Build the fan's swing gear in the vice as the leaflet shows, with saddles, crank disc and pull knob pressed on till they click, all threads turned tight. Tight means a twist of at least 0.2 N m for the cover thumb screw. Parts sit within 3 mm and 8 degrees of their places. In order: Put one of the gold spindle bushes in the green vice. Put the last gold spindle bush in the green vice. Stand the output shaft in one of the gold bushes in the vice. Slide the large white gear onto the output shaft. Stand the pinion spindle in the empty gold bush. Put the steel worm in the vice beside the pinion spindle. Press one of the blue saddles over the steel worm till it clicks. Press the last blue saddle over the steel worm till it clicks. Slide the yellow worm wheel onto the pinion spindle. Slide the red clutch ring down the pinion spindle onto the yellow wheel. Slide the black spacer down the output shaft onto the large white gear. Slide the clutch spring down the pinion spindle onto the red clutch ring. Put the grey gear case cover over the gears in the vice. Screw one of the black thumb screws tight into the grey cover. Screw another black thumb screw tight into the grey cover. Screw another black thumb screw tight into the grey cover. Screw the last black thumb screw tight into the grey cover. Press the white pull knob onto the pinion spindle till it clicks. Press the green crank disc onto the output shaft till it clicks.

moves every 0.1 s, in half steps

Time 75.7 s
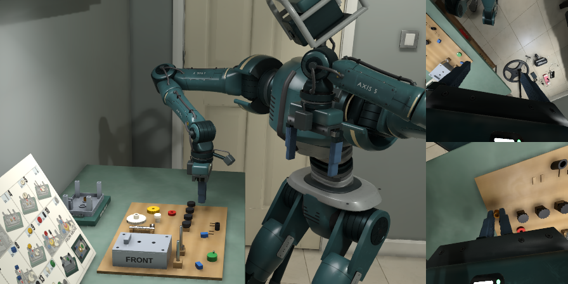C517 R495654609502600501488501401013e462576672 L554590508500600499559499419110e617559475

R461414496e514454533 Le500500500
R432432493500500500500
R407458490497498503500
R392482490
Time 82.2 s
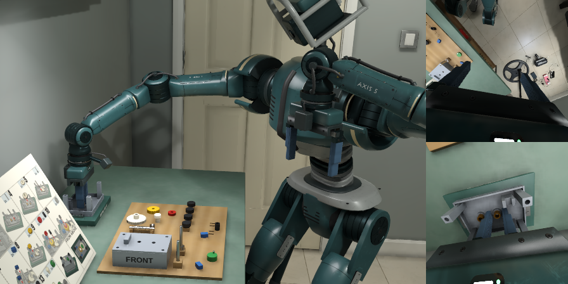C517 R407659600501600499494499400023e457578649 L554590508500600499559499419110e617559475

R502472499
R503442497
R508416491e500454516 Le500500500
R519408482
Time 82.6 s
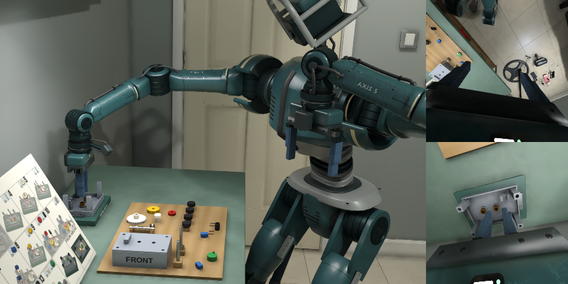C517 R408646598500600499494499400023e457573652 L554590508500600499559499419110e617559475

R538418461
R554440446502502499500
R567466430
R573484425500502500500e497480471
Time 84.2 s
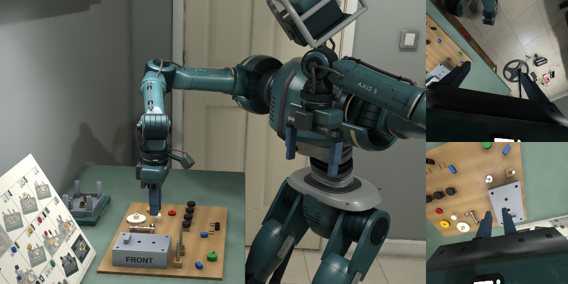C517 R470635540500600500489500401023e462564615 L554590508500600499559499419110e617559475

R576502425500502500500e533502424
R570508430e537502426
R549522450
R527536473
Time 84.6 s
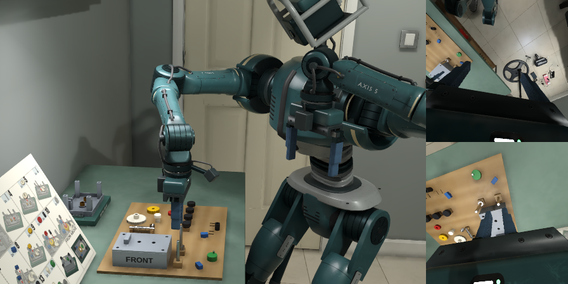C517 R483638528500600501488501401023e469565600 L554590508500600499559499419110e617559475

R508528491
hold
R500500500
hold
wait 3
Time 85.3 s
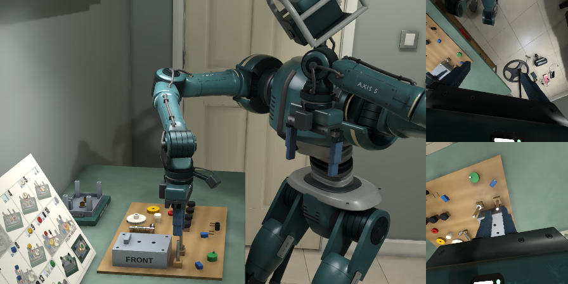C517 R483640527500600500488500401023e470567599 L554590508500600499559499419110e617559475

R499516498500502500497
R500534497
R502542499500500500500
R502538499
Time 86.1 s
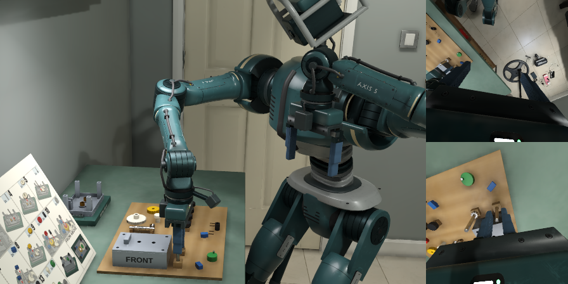C517 R483652527500600500488500401020e471575597 L554590508500600499559499419110e617559475

hold
hold
R500500500500500500481
hold
hold
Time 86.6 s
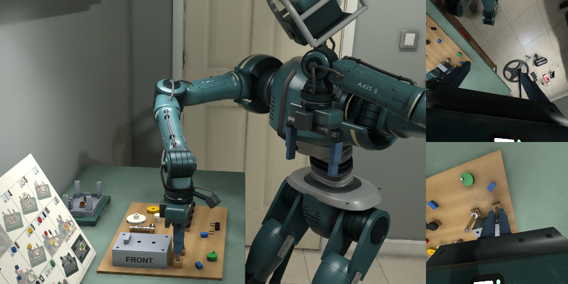C517 R483652527500600500488500401010e471575597 L554590508500600499559499419110e617559475

hold
hold
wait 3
R500480500
R500456500e495470504
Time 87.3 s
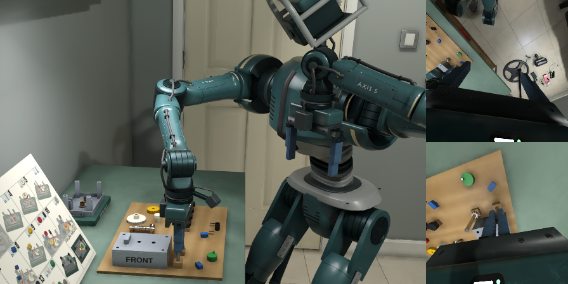C517 R484651527500600500488500401007e471574597 L554590508500600499559499419110e617559475

R497424500e495450509
R494408505
R476414527
R453436553
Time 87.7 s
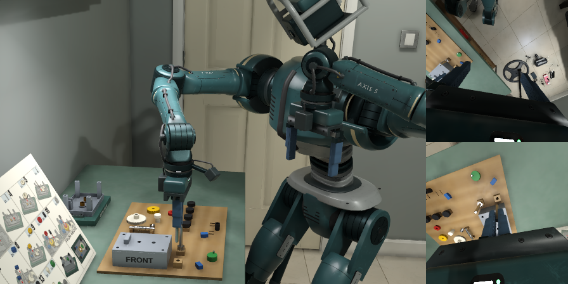C517 R481634529500600500488500401007e469564601 L554590508500600499559499419110e617559475

R434466574500498500500
R426488583e466484585
R421500587502498499500
R421500587
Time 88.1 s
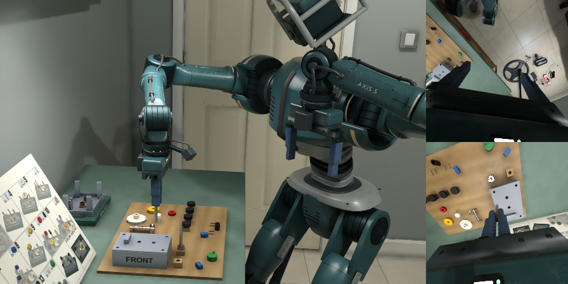C517 R466630545500600499489499401007e461561619 L554590508500600499559499419110e617559475

R421502587502498499500
R423502586
R423500586501498502500e492498579
R423500586501498502500e497496575
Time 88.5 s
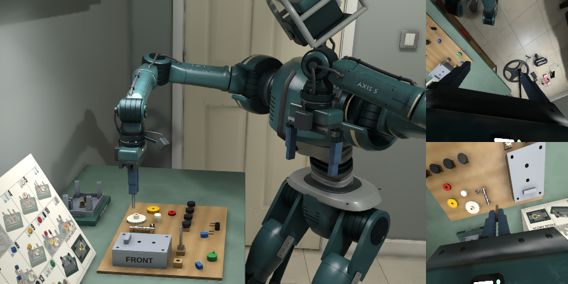C517 R450630563500600500490500400007e457562636 L554590508500600499559499419110e617559475

R423498586e500498570
R421500587502498499500
R421500587
R424500587500498500500
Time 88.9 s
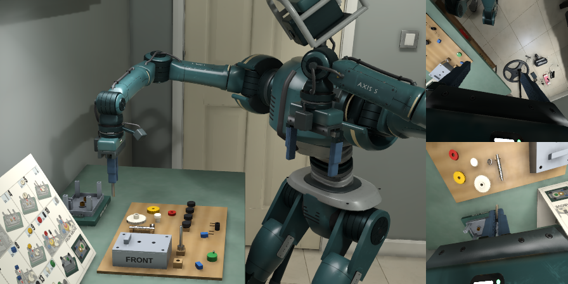C517 R433630580501600500492500400007e457563650 L554590508500600499559499419110e617559475

R423500586
R421500587501498502500e506502536
R421500587
R426502583500498500500
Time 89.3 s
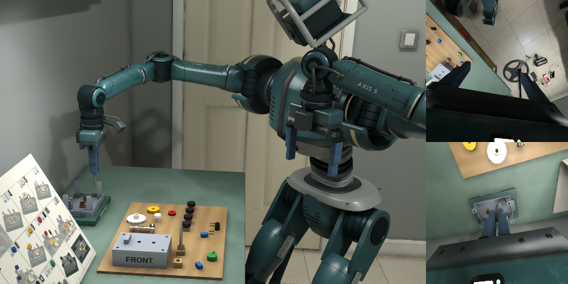C517 R416630598500600500493500400007e459564659 L554590508500600499559499419110e617559475

R442524568
R458548547
R478560523
R492554506
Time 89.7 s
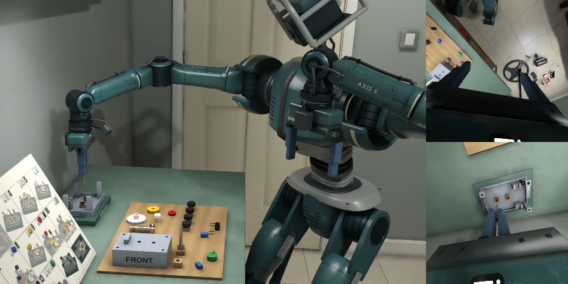C517 R406638609501600499494499400007e459569660 L554590508500600499559499419110e617559475

R500532500
hold
hold
hold
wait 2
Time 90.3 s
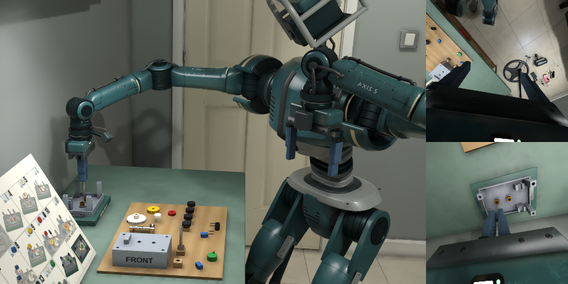C517 R406642609501600499494499400007e459571660 L554590508500600499559499419110e617559475

R500500500
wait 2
R506510498501498502500
R510518497500498503500
R507520499
R503514500e498500501
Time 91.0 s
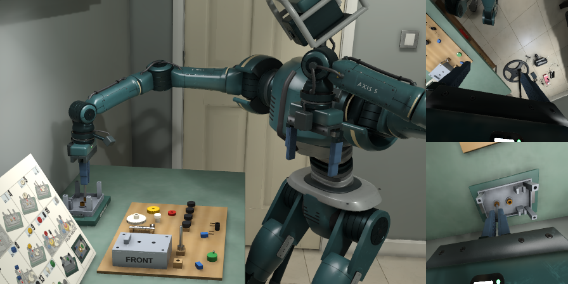C517 R408645608499600499494499400007e459571661 L554590508500600499559499419110e617559475

Re500498497
hold
hold
R500500500
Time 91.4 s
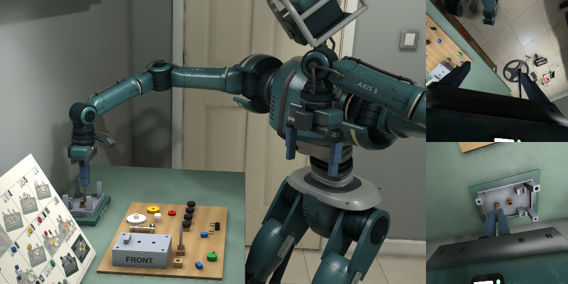C517 R408646608499600499494499400007e459571660 L554590508500600499559499419110e617559475

hold
hold
R500506500
R500510500
R500512500
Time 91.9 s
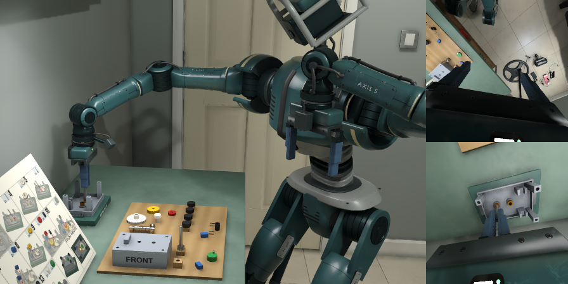C517 R408647608499600499494499400007e459572660 L554590508500600499559499419110e617559475

R500512500
hold
hold
hold
R500502500500500500510
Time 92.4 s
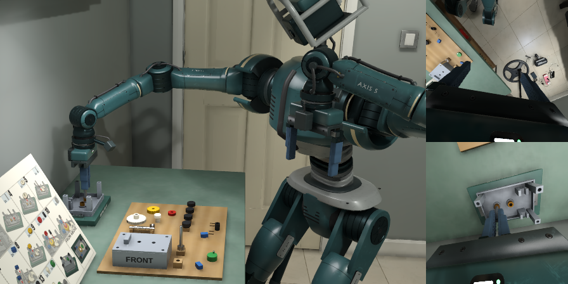C517 R408648608499600499494499400007e459572660 L554590508500600499559499419110e617559475

hold
hold
hold
R500500500
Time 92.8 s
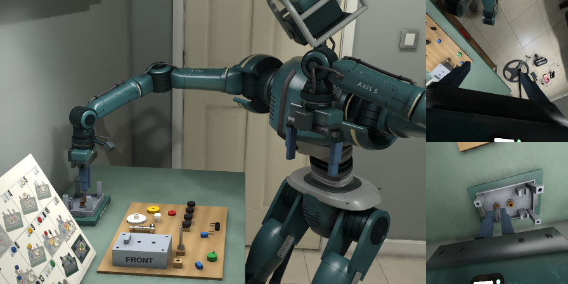C517 R408649608499600499494499400017e459572660 L554590508500600499559499419110e617559475

hold
hold
R500472500
R507448497
R535446479500502500500
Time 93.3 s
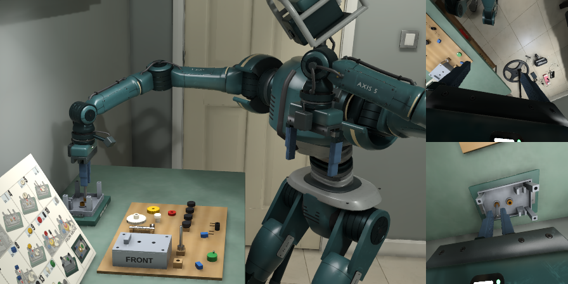C517 R408645608499600499494499400017e459570661 L554590508500600499559499419110e617559475

R566464464500504500500e505472516
R584482455500504500500
R593494450502504499500
R595500449500504497500
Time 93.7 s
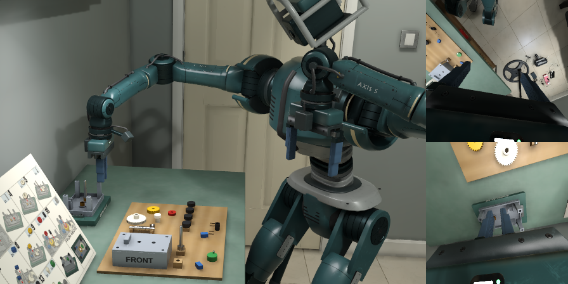C517 R425638600499600500492500400017e460566664 L554590508500600499559499419110e617559475

R595500449499504498500
R592508451499504498500
R584520455499504498500e494496477
R563542467e493506475
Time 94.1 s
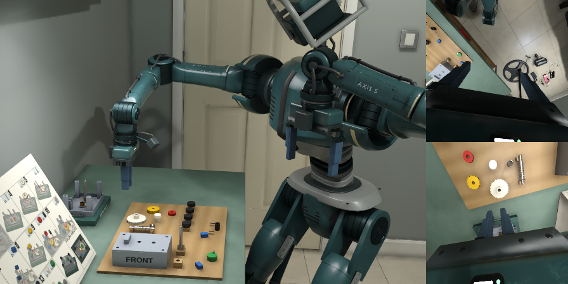C517 R444640590500600500489499401017e459566661 L554590508500600499559499419110e617559475

R539558478502502499500
R519562492
R506552498
R500530500
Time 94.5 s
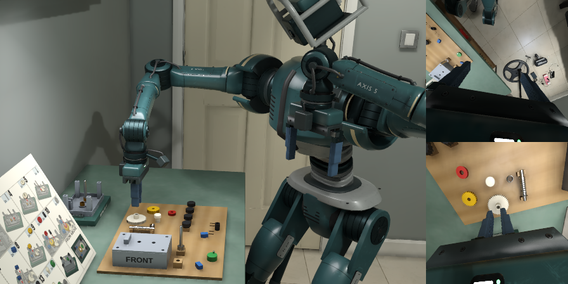C517 R449652588500600500487500401017e458570657 L554590508500600499559499419110e617559475

hold
hold
hold
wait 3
R499516498500500500512
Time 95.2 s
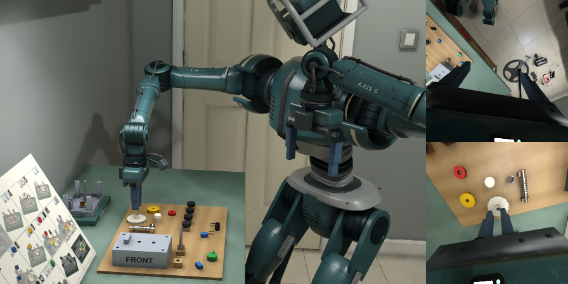C517 R449653587500600500488500401017e458571657 L554590508500600499559499419110e617559475

R499532496
R499540496
R500532497
R500520500
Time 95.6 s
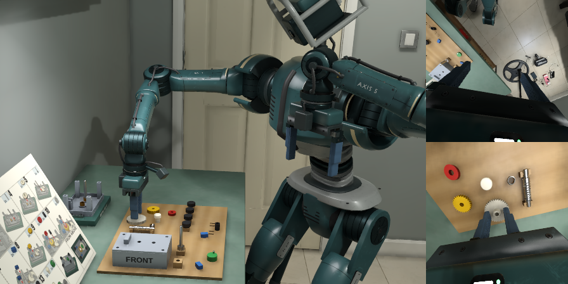C517 R449659587500600500488500401029e458574654 L554590508500600499559499419110e617559475

hold
hold
hold
R500500500500500500472
hold
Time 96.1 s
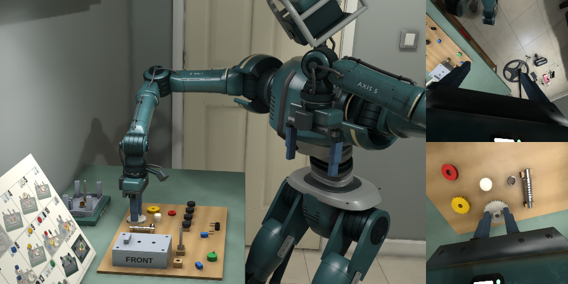C517 R449661587500600500488500401029e458575654 L554590508500600499559499419110e617559475

hold
hold
hold
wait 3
R500472500
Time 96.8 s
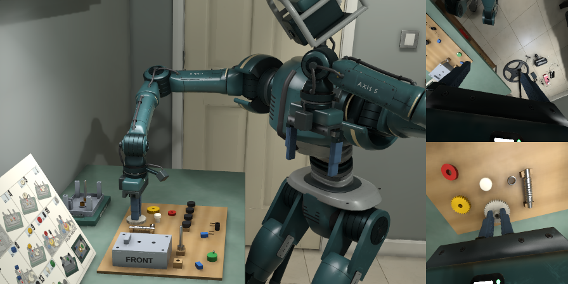C517 R449661587500600500488500401015e458575654 L554590508500600499559499419110e617559475

R500440500e500470513
R499412498e504456517
R496400501e505456519
R479398509e507464525
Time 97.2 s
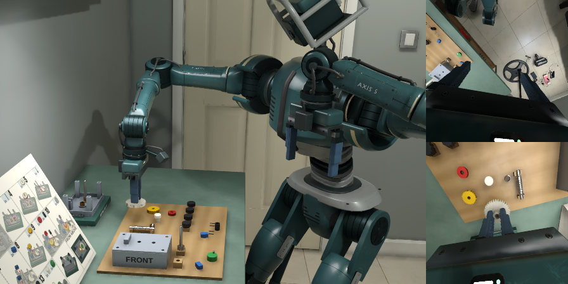C517 R448645587500600500488500401015e458567658 L554590508500600499559499419110e617559475

R460408520e509470526
R434440533500498500500e508482522
R413470542500496500500e505492516
R403490548500496500500
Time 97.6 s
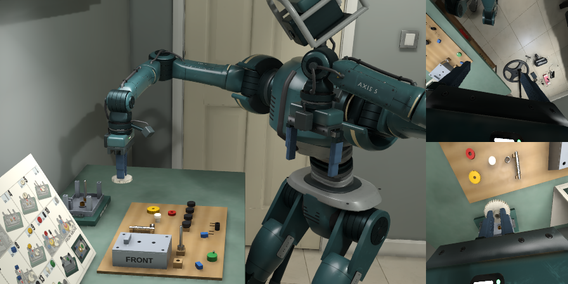C517 R436631593500600500489500401015e460563663 L554590508500600499559499419110e617559475

R400498548500496500500
R400502548501496502500
R401502547501496502500
R401502547501496502500
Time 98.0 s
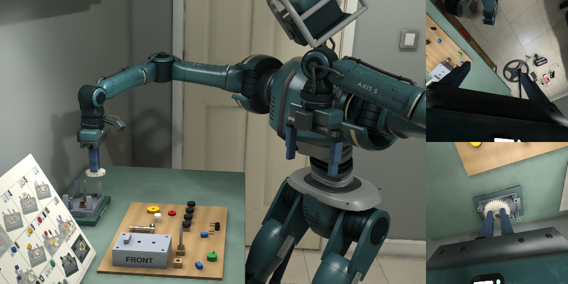C517 R415631602501600500492500400015e459565662 L554590508500600499559499419110e617559475

R407506544501496502500
R436522532e493508469
R464536516e495512478
R484526505
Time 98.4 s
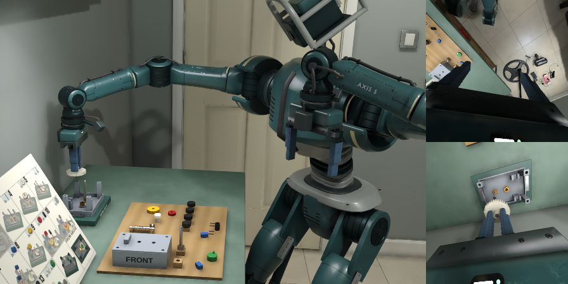C517 R401635609501600500494500400015e458568656 L554590508500600499559499419110e617559475

hold
R500502500
hold
hold
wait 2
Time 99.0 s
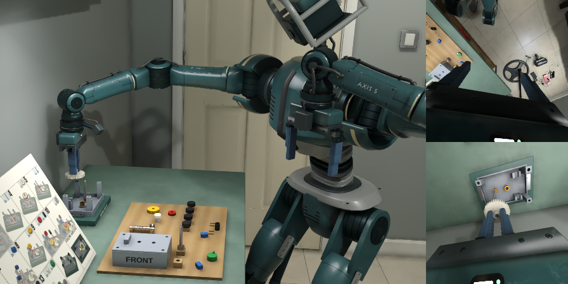C517 R400636609500600500494500400015e458568655 L554590508500600499559499419110e617559475

R517504499
R533508496
R536512497
R530514496
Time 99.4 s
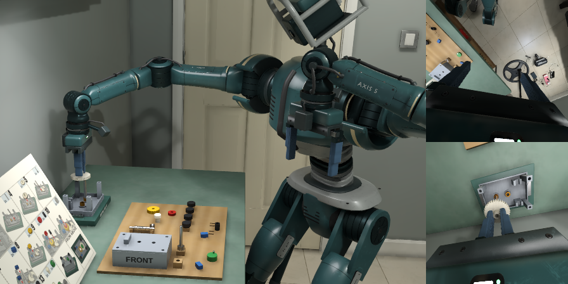C517 R405638609500600500494500400015e459568659 L554590508500600499559499419110e617559475

R517516496
R506514501
hold
R500502500
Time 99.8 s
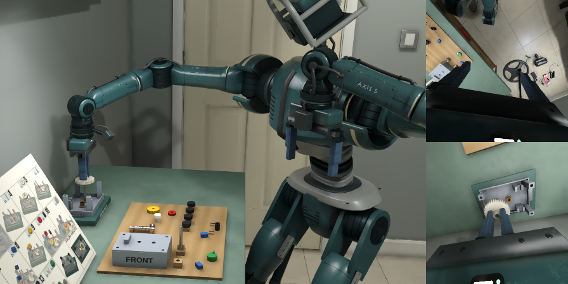C517 R407640608500600500494500400015e459569661 L554590508500600499559499419110e617559475

hold
hold
R500516500
R500530500
R500538500
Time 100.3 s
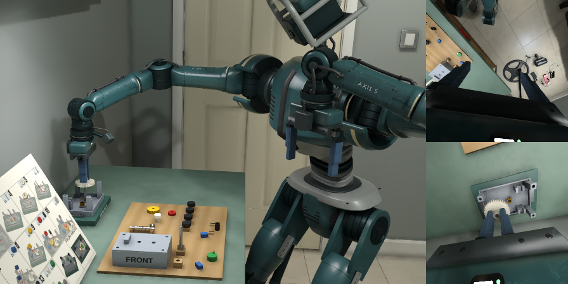C517 R407643608500600500494500400015e459571660 L554590508500600499559499419110e617559475

R500536500
R500538500
R500536500
R500530500
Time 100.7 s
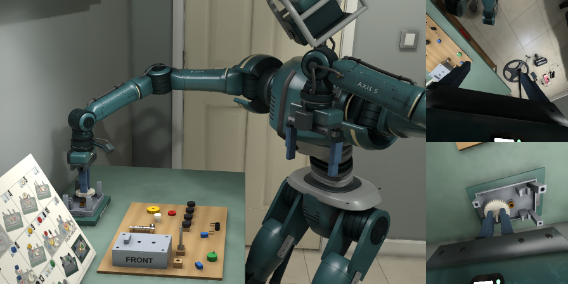C517 R407651608500600500494500400015e458574659 L554590508500600499559499419110e617559475

R500520500
R502510499
hold
R500502500
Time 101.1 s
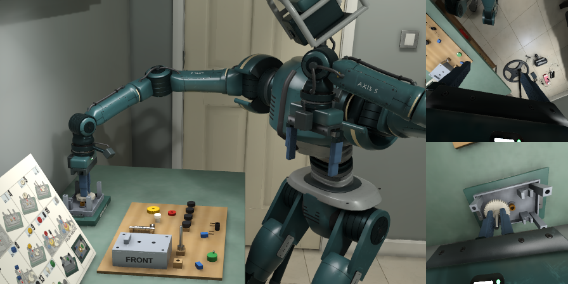C517 R407654608500600500494500400015e458575658 L554590508500600499559499419110e617559475

hold
hold
R500502500500498500510
R500502500500498500509
hold
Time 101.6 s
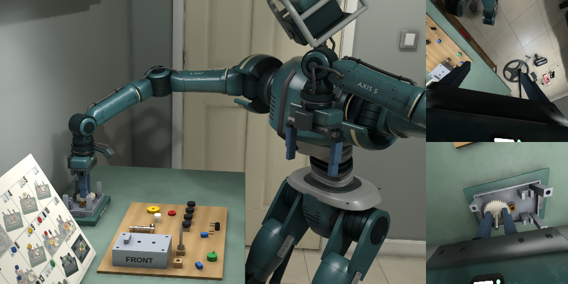C517 R407654608500600500495500400024e458575658 L554590508500600499559499419110e617559475

hold
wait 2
R500470500e501480507
R502438499e502466512
R508410491500502500500
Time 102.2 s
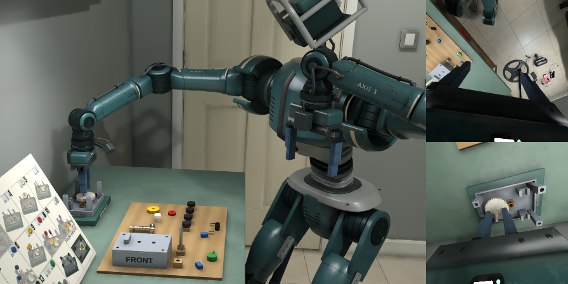C517 R408648608500600500495500400024e458572659 L554590508500600499559499419110e617559475

R520406481
R544428459500502500500
R568458437
R583484425500502500500e496482483
